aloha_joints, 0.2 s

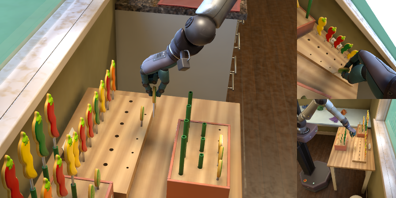R joints -11 47 25 100 86 -32 -85, 566 238 219, 2 -12 -99, 99 16 0, 0, tips 15 35 124, 16 55 126, 6 44 68, -9 41 60, -21 40 55. Torso joints 820. Base. Camera 250 1181 863, 28 -78 -56, -94 -34 2
[-0.198, 0.818, 0.437, 1.737, 1.492, -0.552, -1.475, 0.00, 0.015, 0.035, 0.124, 0.016, 0.055, 0.126, 0.006, 0.044, 0.068, -0.009, 0.041, 0.060, -0.021, 0.040, 0.055, 0.820, 0.000, 0.000, 0.000]

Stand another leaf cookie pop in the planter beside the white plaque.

[-0.212, 0.659, 0.478, 1.934, 1.502, -0.587, -1.378, 0.00, 0.015, 0.040, 0.123, 0.017, 0.049, 0.123, 0.006, 0.044, 0.068, -0.010, 0.040, 0.060, -0.021, 0.040, 0.055, 0.820, 0.000, 0.000, 0.000]
